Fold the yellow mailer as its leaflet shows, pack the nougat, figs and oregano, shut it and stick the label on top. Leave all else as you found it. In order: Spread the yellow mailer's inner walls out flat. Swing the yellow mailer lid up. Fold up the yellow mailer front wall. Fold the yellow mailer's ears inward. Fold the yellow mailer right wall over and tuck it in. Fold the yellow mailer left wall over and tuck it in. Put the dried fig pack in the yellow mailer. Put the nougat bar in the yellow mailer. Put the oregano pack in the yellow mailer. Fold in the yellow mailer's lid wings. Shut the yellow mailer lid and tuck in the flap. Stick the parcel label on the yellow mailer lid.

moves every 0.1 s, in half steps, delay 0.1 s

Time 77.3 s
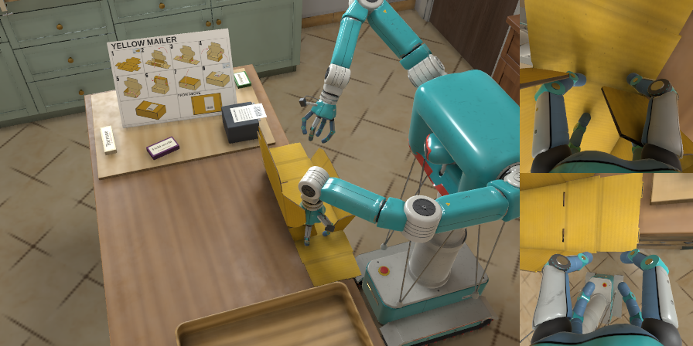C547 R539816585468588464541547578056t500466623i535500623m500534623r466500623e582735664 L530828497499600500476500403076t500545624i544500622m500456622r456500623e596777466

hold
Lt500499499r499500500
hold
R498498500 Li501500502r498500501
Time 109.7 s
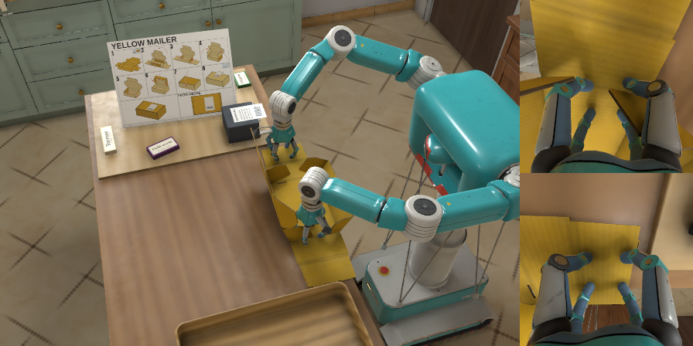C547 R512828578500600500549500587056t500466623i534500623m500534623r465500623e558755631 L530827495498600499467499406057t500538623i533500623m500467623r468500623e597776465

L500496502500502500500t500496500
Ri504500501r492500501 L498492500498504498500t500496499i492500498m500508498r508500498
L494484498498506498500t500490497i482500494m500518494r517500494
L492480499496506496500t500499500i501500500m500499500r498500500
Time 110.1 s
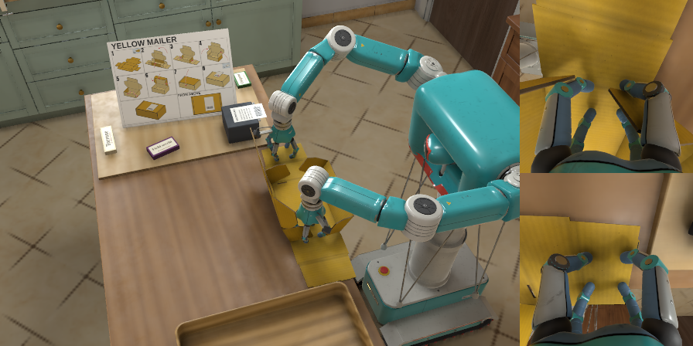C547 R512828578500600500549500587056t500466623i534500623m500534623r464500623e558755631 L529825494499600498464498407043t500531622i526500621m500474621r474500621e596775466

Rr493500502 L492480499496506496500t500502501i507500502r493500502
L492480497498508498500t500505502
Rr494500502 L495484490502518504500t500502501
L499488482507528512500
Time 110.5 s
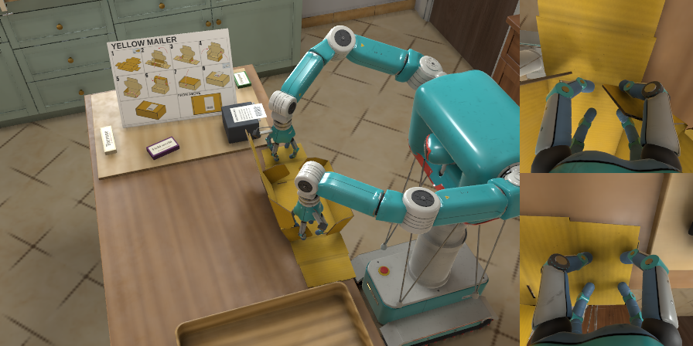C547 R512828578500600500549500587056t500466623i534500623m500534623r464500623e558755631 L528821493499600497457497410051t500533623i532500623m500468623r468500623e596773469

L503490478509532515500
L503490478509534515500
Rr494500502 L501490480509534517500
L501490480509532517500
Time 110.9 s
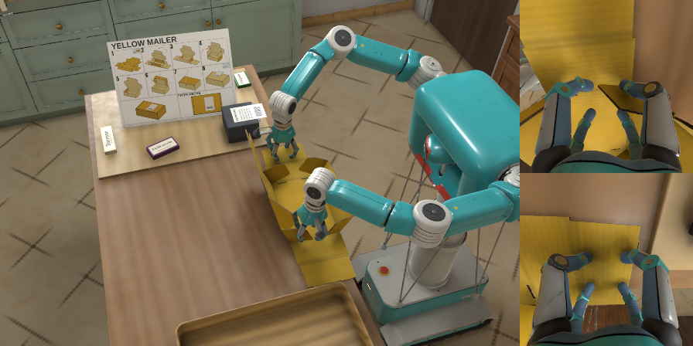C547 R512828578500600500549500587056t500466623i534500623m500534623r465500623e558755631 L528819489487599506436496424052t500533623i533500623m500468623r468500623e601773456

L501492486505520510500
hold
Rr495500502 L500498502500502500500
hold
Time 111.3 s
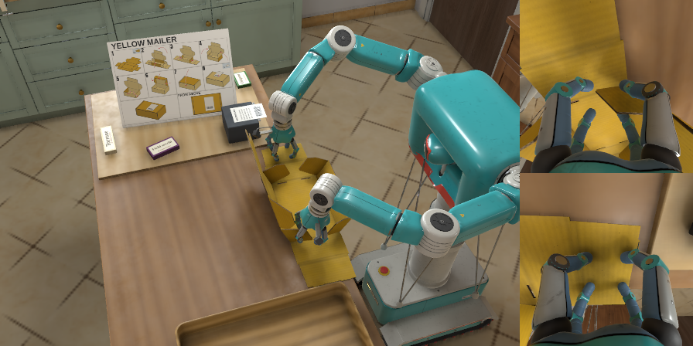C547 R512828577500600500549500587056t500466623i535500623m500534623r465500623e558755631 L528819487483598509429494430052t500533623i533500623m500468623r468500623e603773452

Rr495500502
Rr495500502
Rr495500503 Lt500496500i497500500m500503500r503500500
L496502500502500498500t500495500i495500500m500504500r505500500
L494504498502502496500t500495500m500504500
L492506499502504496500t500495500i495500500m500504500r505500500
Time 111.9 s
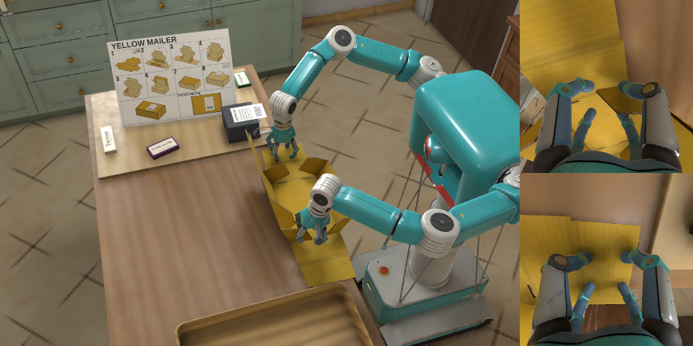C547 R512828577500600500549500587056t500466623i535500623m500534623r466500623e558755631 L528819487484598510429496430045t500529623i530500623m500470623r471500623e602774453

Ri502500501 L492504499502504496500t500495500i495500500m500504500r505500500
L494506498502504496500t500495500i495500500m500504500r505500500
L494506498502504496500t500495500i495500500m500504500r505500500
Lt500495500i495500500m500504500r505500500
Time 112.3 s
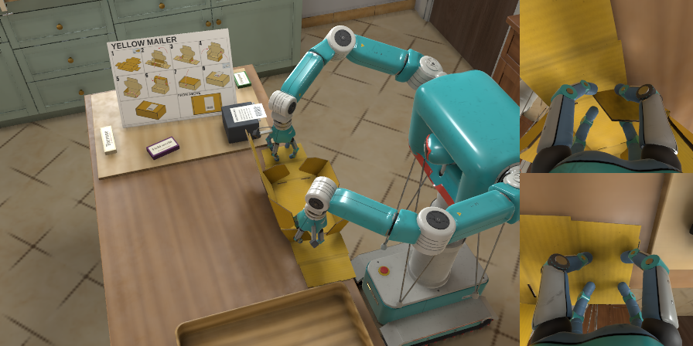C547 R512828577500600500549500587056t500466623i535500623m500534623r466500624e558755631 L527821486488599512426499433035t500523623i524500623m500475623r476500623e601775456

L498500500500502500500t500495500i495500500m500504500r505500500
L498498500500502500500t500495500i495500500m500504500r505500500
Ri501500501 L498498500t500495500i495500500m500504500r505500500
Rr494500502 Lt500495500i495500500m500504500r505500500
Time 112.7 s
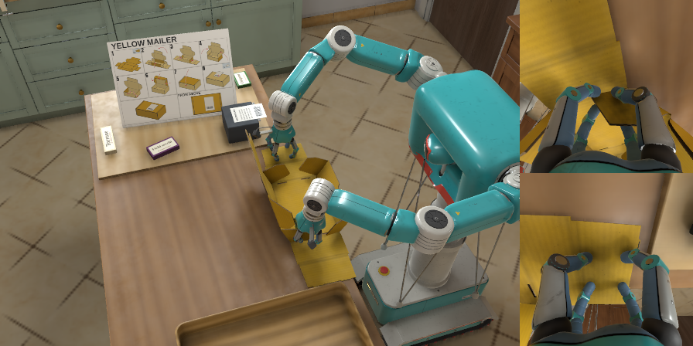C547 R512828577500600500549500587056t500466623i535500623m500534623r466500624e558755631 L526821486489599512425500433024t500517623i519500623m500479623r482500623e601775456

Lt500495500i495500500m500504500r505500500
Lt500495500i495500500m500504500r505500500
Rr495500501 Lt500495500i495500500m500505500r505500500
Lt500495500i494500500m500505500r505500500
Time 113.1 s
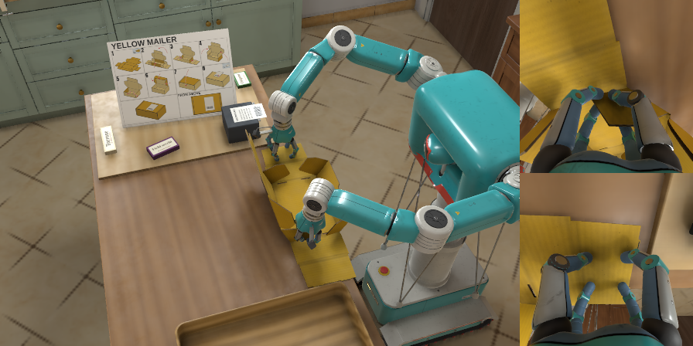C547 R512828577500600500549500587056t500466623i535500623m500534623r466500624e558755631 L526821486489599512425500433014t500511623i513500623m500484623r487500623e600775456

Lt500494500i494500500m500505500r506500500
Lt500500499i494500499m500505500r501500499
Ri501500501 Li495500499m500505500
Li499500499m500505500
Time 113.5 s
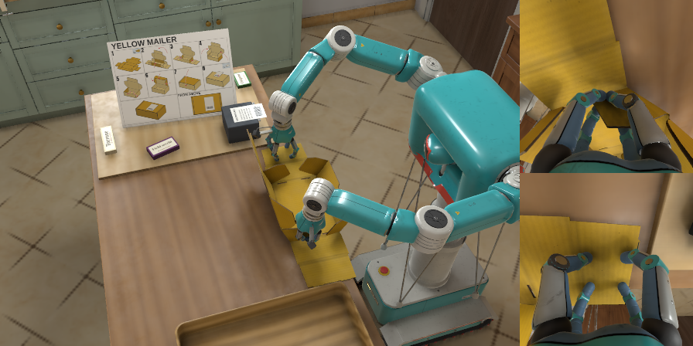C547 R512828577500600500549500587056t500466623i534500623m500534623r465500623e558755631 L526821486489599512425500433007t500509624i509500624m500489623r489500624e600775456

Lt500487494i484500491m500513492r517500491
Lt500477485i469500475m500528477r532500477
Rr496500502 L500500502500496500500t500470476i460500459m500537462r540500462
L503502512492480497500m500535464
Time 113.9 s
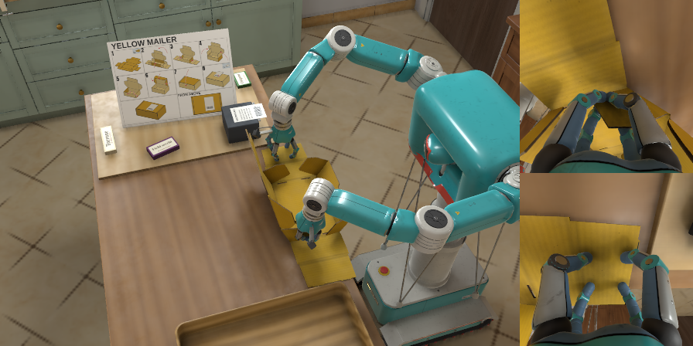C547 R512828577500600500549500587056t500466623i534500623m500534623r465500623e558755631 L526821486489599512426500433001t500507622i507500623m500492622r492500622e601775456

L505506522483464491500i462500460
Rr496500502 L506512528485454487500i462500461m500535465
L504516526489450487500
Rr497500502 L501520522495456488500
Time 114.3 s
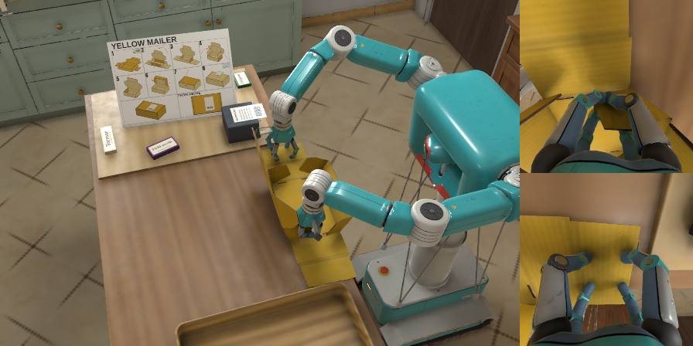C547 R512828577500600500549500587056t500466623i534500623m500534623r465500623e558755631 L527822490492600502443497418000t500506622i507500623m500492622r492500622e598773461

L503526516499466490500
L503530508501480492500
L502532502502492494500
L500526498
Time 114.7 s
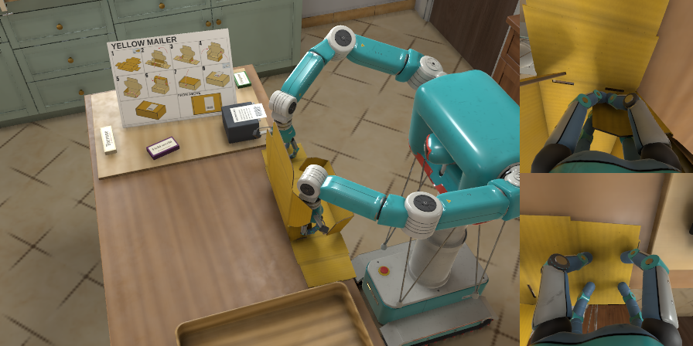C547 R512828577500600500549501587056t500466623i535500623m500534623r466500623e558755631 L528825494496600499466498406000t500506622i507500623m500492622r492500622e596775467

hold
Ri499500500
hold
hold
R500506504 L498520496501500492500
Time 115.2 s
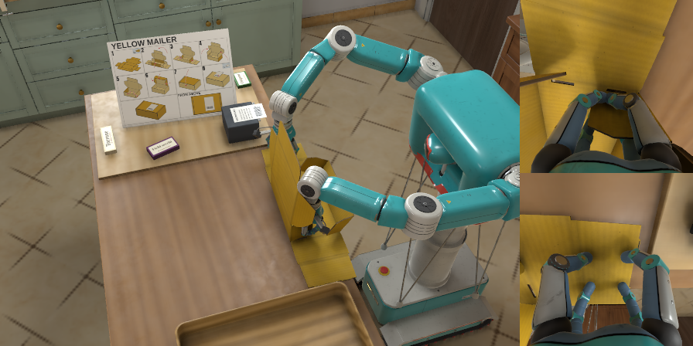C547 R512828577500600500549501587056t500466623i535500623m500534623r466500623e558755631 L528826494496600499466498406000t500506622i507500623m500492622r492500622e596775467

R500492504i498500500 L498522496503500490500i462499460m501535466
R500478502 L498522496503500490500m500535464
R502466498498496502500r499500499 L500524496503500490500
R510470501489472509500r502500499e514476537
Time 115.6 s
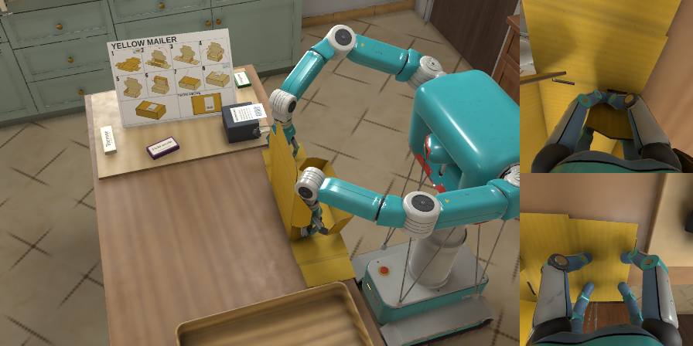C547 R513825578500600500549500587056t500466623i534500623m500534623r463500625e559753632 L527826494500600501466501406000t500506622i507500623m500492622r492500622e595776469

R518476507479448517500i501500500r503500499 L500524496499500492500
R525478510474436524500r502500499
R527480508474432528500
R527482508478434534500
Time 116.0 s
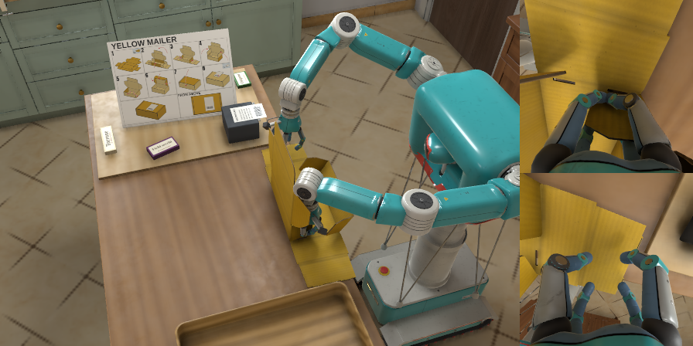C547 R516820579490598485517516597056t500466623i534500623m500534623r465500624e563750645 L527826494501600502467502406000t500506622i507500623m500492622r492500622e595776470

R527482508480436537500
R527480508483436541500
R527480508485438543500
R527482508487442547500i499500500e544510563
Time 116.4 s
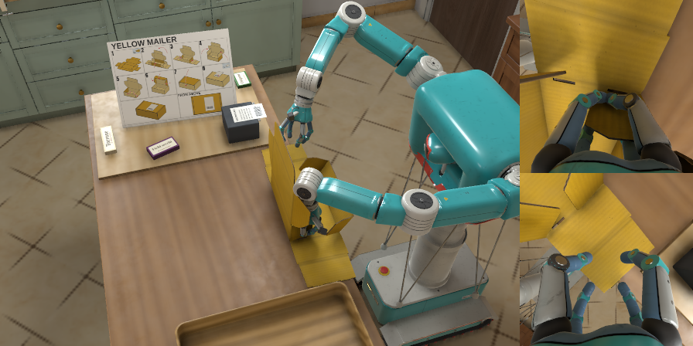C547 R522815581476589462462528588056t500466623i535500623m500534623r466500623e571752663 L527826494501600502467502406000t500506622i507500623m500492622r492500622e595776470

R527482508489444551500e546508557
R527486508491448553500
R525498510493456549500
R525534516496474530500
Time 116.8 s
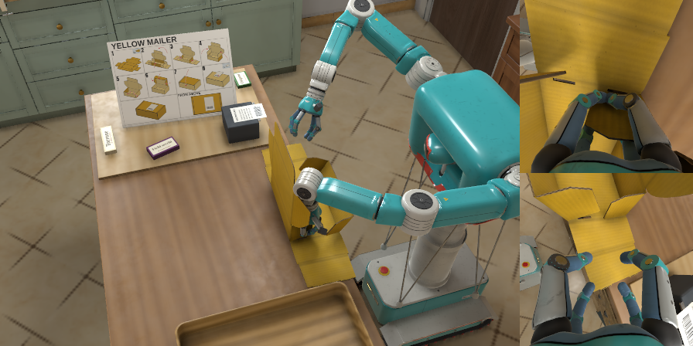C547 R529811583464571440418507557056t500466623i534500623m500534623r465500623e583756679 L527826494501600502467502406000t500506622i507500623m500492622r492500622e595776470

R525570520
R513580515
R498570504
R494540498
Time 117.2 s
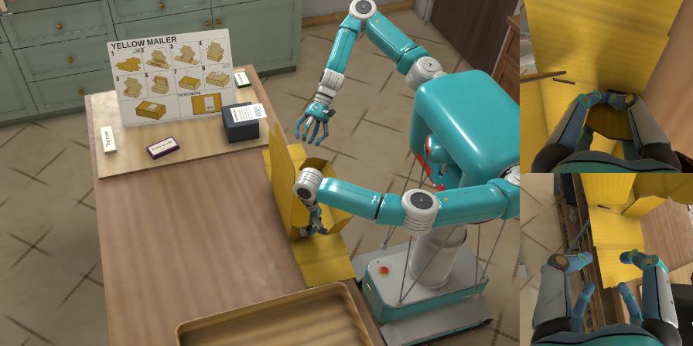C547 R534823586462567436414500551056t500466623i534500623m500534623r465500623e584760681 L527826494501600502467502406000t500506622i507500623m500492622r492500622e595776470

R494512498
R484500495
R471500492
R465500490e481494479
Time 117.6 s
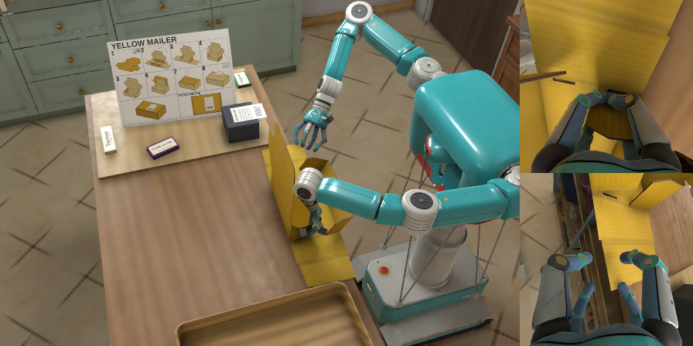C547 R531828586462567436414500551055t500466623i534500623m500534623r465500623e580763679 L527826494501600502467502406000t500506622i507500623m500492622r492500622e595776470

R465500492m500500501e483492481
R465500492e483494481
R467500492m500501501
R478502493
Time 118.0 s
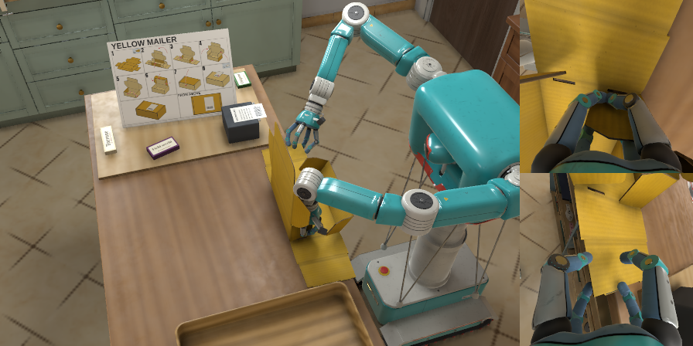C547 R524828584462567436414500551055t500466623i534500623m500533623r465500623e576761675 L527826494501600502467502406000t500506622i507500623m500492622r492500622e595776470

R492496497
R498472494
R499444490
R501434486500502498500
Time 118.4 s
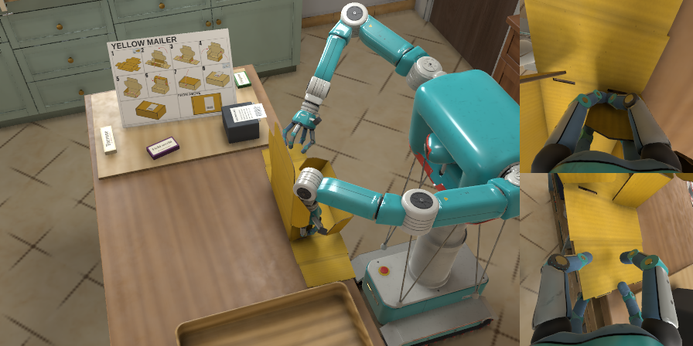C547 R522824583462567436414500551056t500466623i534500623m500534624r465500623e577759675 L527826494501600502467502406000t500506622i507500623m500492622r492500622e595776470

R501432484498504494500r501500500
R501434480491514487500
R498434474487526479500r502500500
R498442472482536473500e499472484
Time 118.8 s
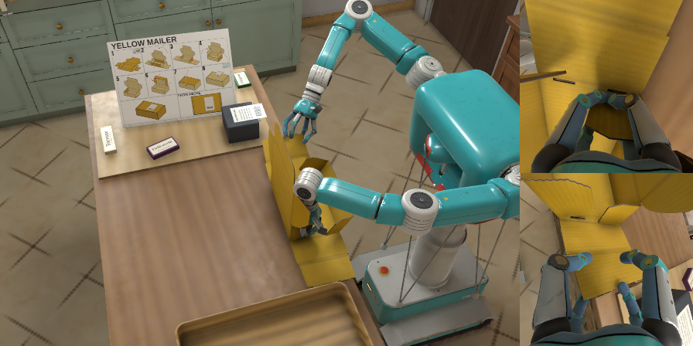C547 R523811580462567436417506556056t500466623i534500623m500534624r464500623e579755675 L527826494501600502467502406000t500506622i507500623m500492622r492500622e595775470

R498448472476546472500r505500499
R500456472472552472500r510500499
R498462474470556472500r508500499
R498468474466560468500
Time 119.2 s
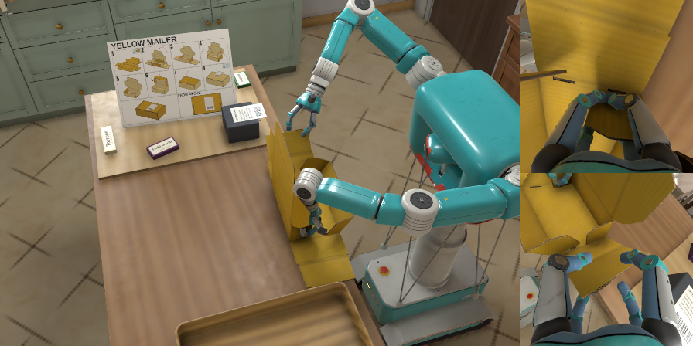C547 R523799574455565439443532576055t500466623i534500623m500534624r463500624e578750671 L527826494501600502467502406000t500506622i507500623m500492622r492500622e595776470

R502474474462562464500r505500499
R504486476457564457500e487496481
R506498476453562449500r502500499e485500479
R510502473450562447500e483504481
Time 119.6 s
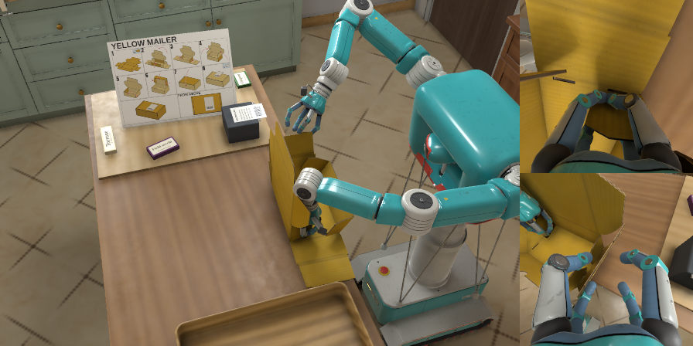C547 R524794569446563444501567574056t500466623i534500623m500534624r470500622e575749667 L527826494501600502467502406000t500506622i507500623m500492622r492500622e595776470

R508504471452562447500r497500501e481506479
R505504478468542464500r494500501e485506483
R497506486487518485500t500504500r492500502e491502489
Rr492500501e495500492
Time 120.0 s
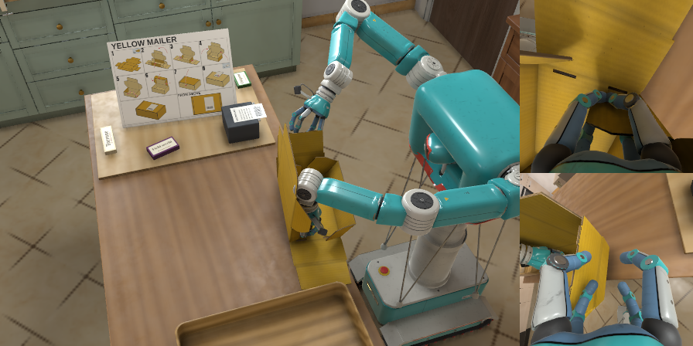C547 R527795565446564445545577545056t500465623i534500623m500534624r472500622e573750665 L527826493501600502468502405001t500507622i507500623m500492622r492500622e595775470

R497500492500502498500r491500501
Rr490500501
Rr490500501
Rr490500501
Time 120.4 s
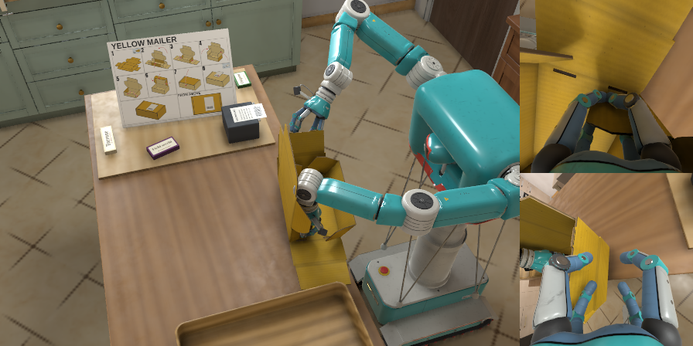C547 R527795565446564445546577544055t500466623i534500623m500534624r469500622e573750664 L527826493501600502468502405001t500507622i507500623m500492622r492500622e595775470

Rr490500501
hold
Rr490500502
hold
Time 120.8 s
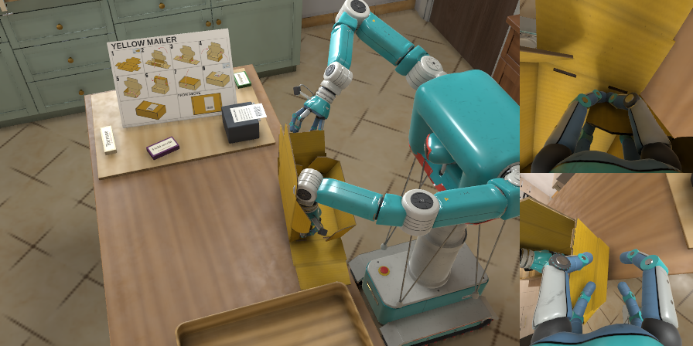C547 R527795565446564445546577544055t500466623i534500623m500534624r467500623e573750664 L527826493501600502468502405001t500507622i507500623m500492622r492500622e595775470

Rr491500501
hold
hold
R490500495500496500500r493500500 L506528506
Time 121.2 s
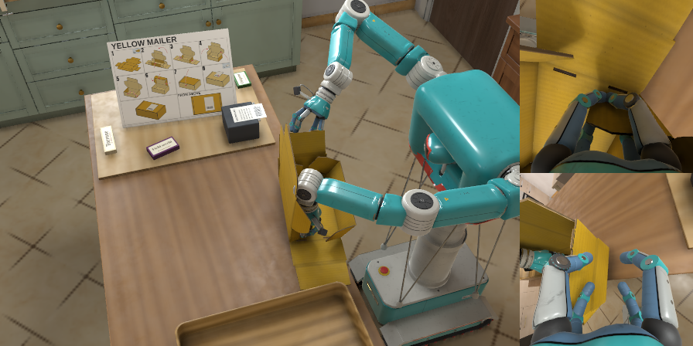C547 R527795565446564445546577544055t500466623i534500623m500534624r465500624e573750664 L527825493501600502468502405001t500507622i507500623m500492622r492500622e595775470

R480500495500492500500 L508528505
R474500498502490498500r495500500 L513528507
R474498498502488498500 L515528509
R474498496500488500500r498500500 L519528511
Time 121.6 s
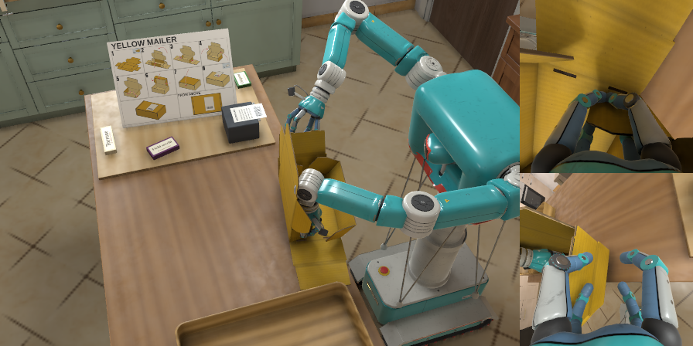C547 R522795565451565442543576549055t500466623i534500623m500534624r462500623e572751664 L527826493500600502468502405001t500507622i507500623m500492622r492500622e596775468

R474498496498488500500r499500500 L519528511
R474498494500486500500r499500500 L517528511
R474498494500488500500r500500501 L519526511499504492500
R482500499498492500500
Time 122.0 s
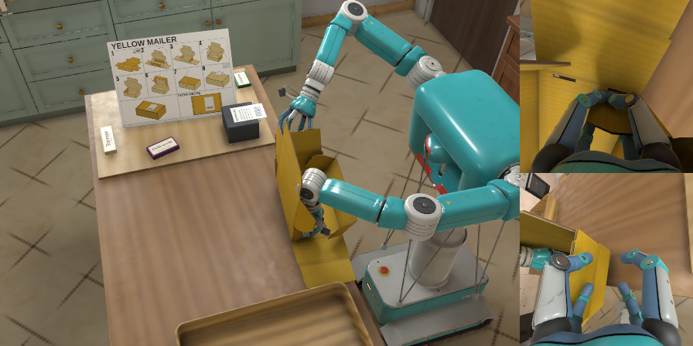C547 R517795565456565437538576552055t500466623i534500623m500534624r463500623e571752664 L529826494500600502468502405001t500507622i507500623m500492622r492500622e596775466

R490506505r499500501 L513526509501504488500
R493510511500500500500r499500500 L511526509503502486500
R495512512r500500499 L511526507503502486500
R495512512 L508526505503504486500
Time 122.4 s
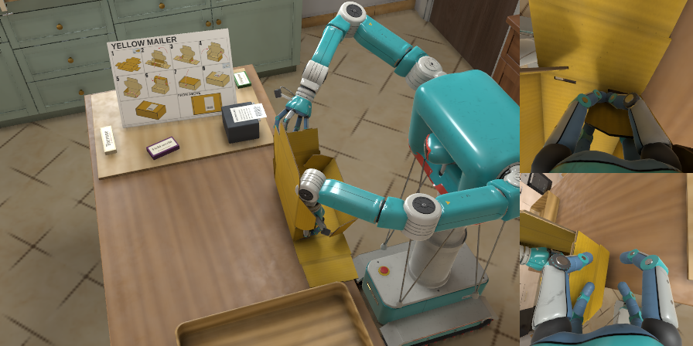C547 R515798566458564436537576553055t500466623i534500623m500534624r465500624e571754665 L530826494504600504467505406001t500506622i507500623m500492622r492500622e596776467

R495512512 L508524505503504486500
R495512512r499500500 L508524505503502488500
R497512512 L510524505503502488500
R499508510 L510524505503502488500
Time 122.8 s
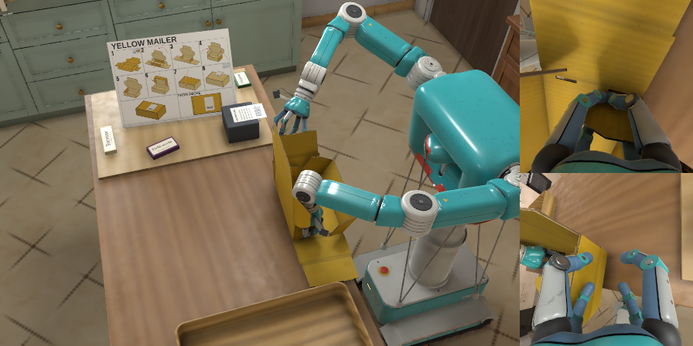C547 R514801569458564436537577553055t500466623i534500623m500534624r465500623e572756667 L530826494508600506467508406000t500506622i507500623m500492622r492500622e595776470

hold
L510522503
hold
hold
R510504501502502498500t500494500i506500500m500505500r494500500e504490500 L510522503503500490500
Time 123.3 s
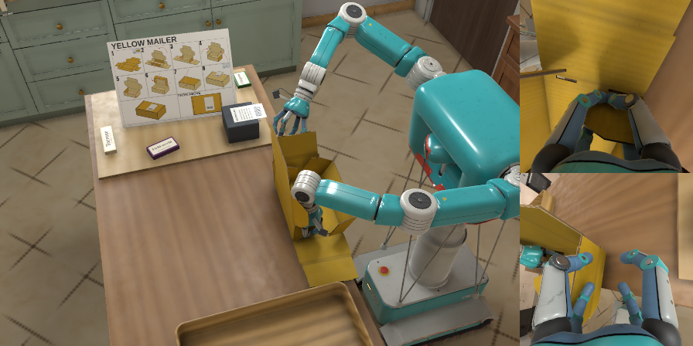C547 R514801570458564436537577553055t500466623i534500623m500534624r465500623e572756667 L530826494508600505467508406000t500506622i507500623m500492622r492500622e595776471

R522512505t500486500i514500500m500514500r484500500 L508522503505500488500
R526514504504504496500t500478500i522500500m500521500r473500499
R526516504504504496500t500478500i523500500m500523500r467500497 L508524501505502488500
R526516504504504496500m500516499r471500495 L508524501
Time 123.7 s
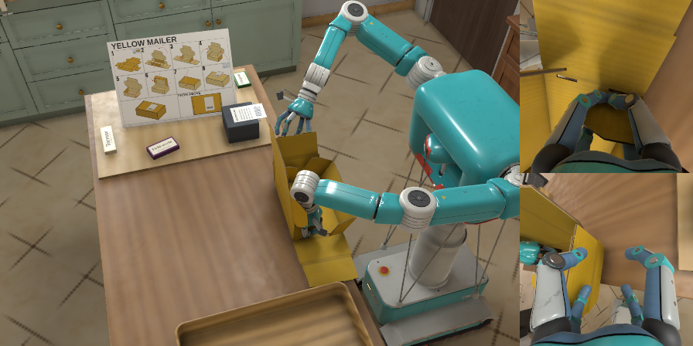C547 R519804571458567438540575554088t500449624i550500624m500549624r448500624e573755668 L529826494510599506467509406000t500506622i507500623m500492622r492500622e594776474

R524516506504504496500r480500495 L506524502
R524516504504502496500 L506526502505500488500
R524516502504502496500r495500498
R522516505504504496500r499500500 L506526500505502488500
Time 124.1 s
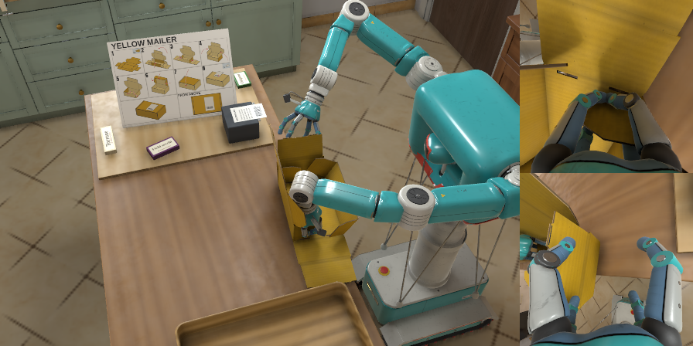C547 R525808572459569441543572555110t500439623i561500624m500561623r426500620e574755670 L529826495511599507467510406000t500506622i507500623m500492622r492500622e594776476

R524516504504504496500r503500501 L506526500505502488500
R524514504r505500502
R522510503r506500502
R520506503r506500502
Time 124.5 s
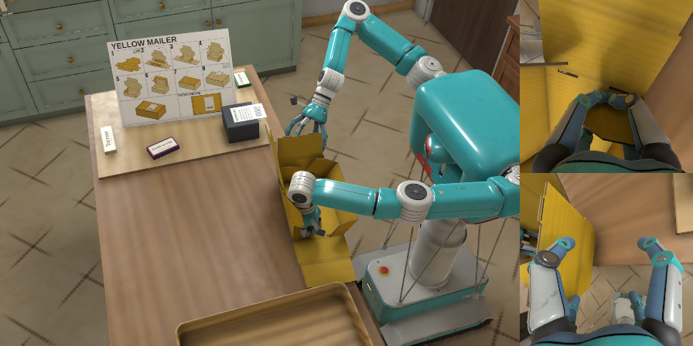C547 R530811574459571443545570555110t500438623i562500624m500561623r430500621e575756671 L529826495513599507467511406000t500506622i507500623m500492622r492500622e593777478

R520506503r506500501
R520508503r505500501
R522508503r504500501
R522508505
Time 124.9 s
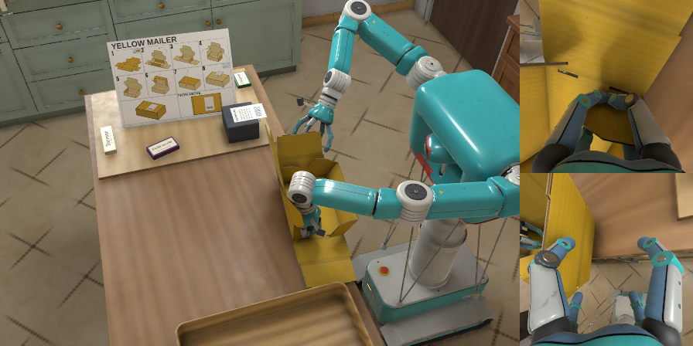C547 R536813575459571443545570555110t500439623i562500624m500562623r436500623e577756673 L529826495513599507467511406000t500506622i507500623m500492622r492500622e593777478

R520508505e508494505
R520508505e508494505
R520506501e504502506
R513502491t500499499
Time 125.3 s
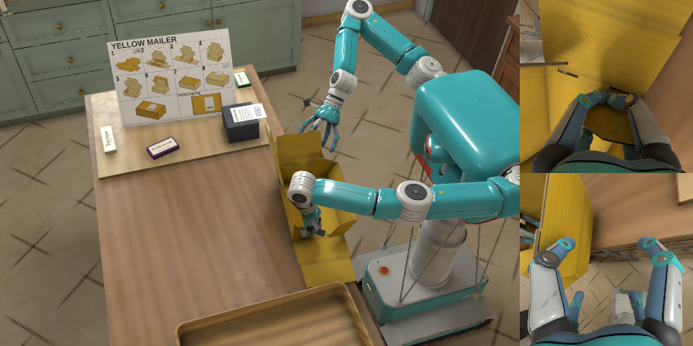C547 R541814576459571443545570555110t500439623i562500624m500562623r438500623e578756675 L529826495513599507467511406000t500506622i507500623m500492622r492500622e593777478

R505496482
R502494476
R500494476
R500494476
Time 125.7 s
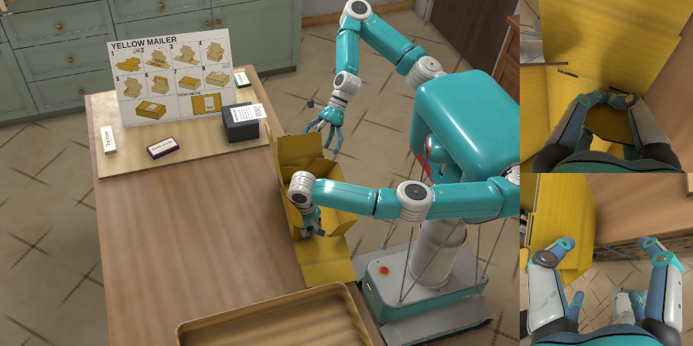C547 R543814573459571443545570555110t500438623i562500624m500562623r438500623e576756672 L529826495513599507467511406000t500506622i507500623m500492622r492500622e593777478

R501494478
R499496486
hold
Rt500500501
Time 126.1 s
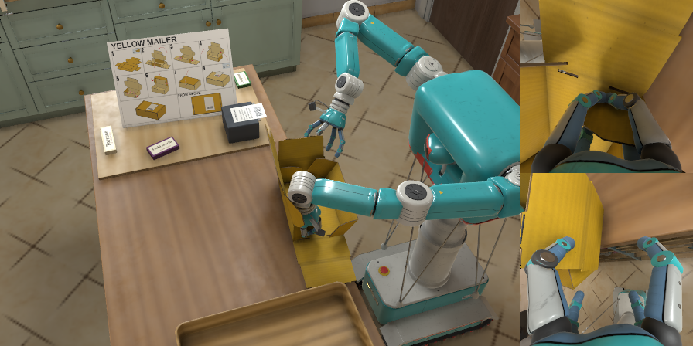C547 R544813569459571443545570555110t500438623i562500624m500562623r438500623e574755669 L529826495513599507467511406000t500506622i507500623m500492622r492500622e593777478

R498500498
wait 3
Rt500499500
R494502496
hold
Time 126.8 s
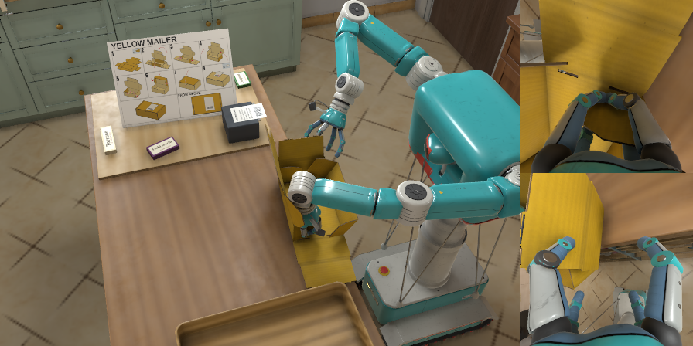C547 R544813569459571443545570555110t500438624i562500624m500562623r438500623e574755669 L529826495513599507467511406000t500506622i507500623m500492622r492500622e593777478

hold
hold
R500502500t500490499i509500500m500509500r491500500
R502504500500502498500t500487499i511500500m500511500r489500500 L506528500504500494500
R502504500500502496500t500486498
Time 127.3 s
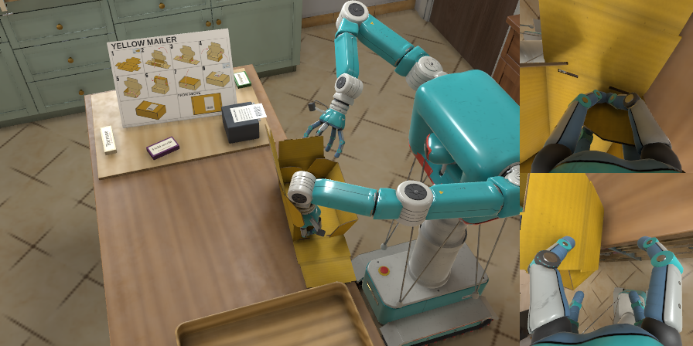C547 R544813569459571443546570555120t500433624i567500624m500567623r433500624e573756669 L529826495513599507467511406000t500506622i507500623m500492622r492500622e593777477

R502502500502500496500t500491498 L506526500502502494500
R500502502502500496500t500495498 L506526500502502494500
R500504502500502496500 L506526500502502496500
R502504502500502496500t500500499
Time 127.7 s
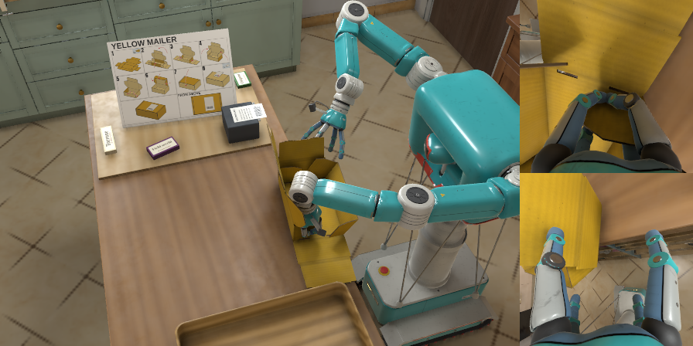C547 R545814569461573444548568555126t500422622i573500623m500573623r427500623e574756669 L529826495510599507467510406000t500506622i507500623m500492622r492500622e594776474

R504504498500500496500t500501500 L506524500502500494500
R503502488t500503501
R503500478t500503501 L504524500
R502498474t500503502
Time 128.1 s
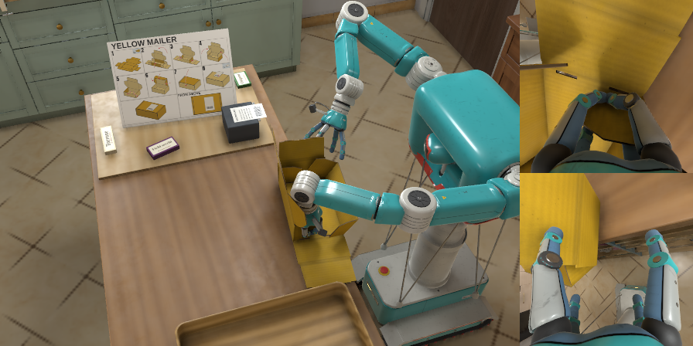C547 R546815569462573444550568554126t500423621i573500623m500573623r427500623e573756669 L529826495509599506467509406000t500506622i507500623m500492622r492500622e594776473

R502498472t500503502
R500500474t500503501e484494473
R500504476t500503501
R501508480
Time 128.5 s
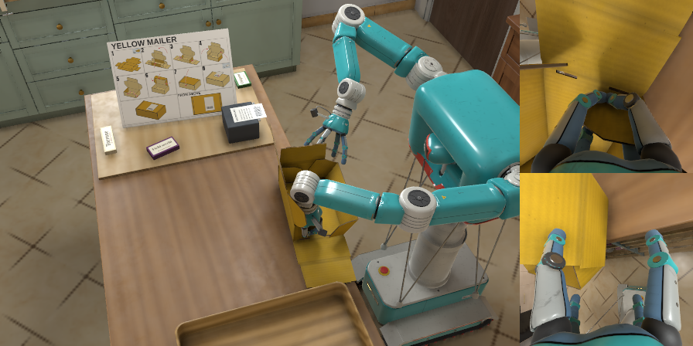C547 R547815562462573444550568554126t500426623i573500623m500573623r427500623e569755662 L529826495509599506467509406000t500506622i507500623m500492622r492500622e594776473

R501512484t500503501
R501516486
R499516488
R497512492t500506502
